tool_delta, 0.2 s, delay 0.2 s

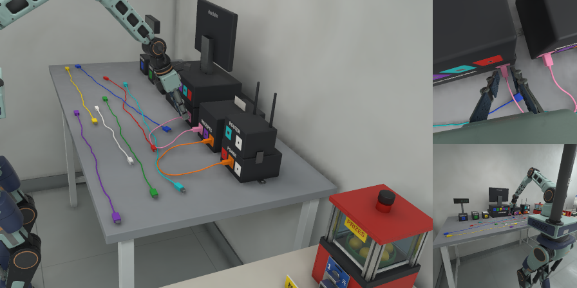R -75 639 1484, 38 91 16, 40 -1 -92, 32. Base. Camera 1547, 4 46 89, 100 -8 0

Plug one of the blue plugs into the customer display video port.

R499498482500500500499
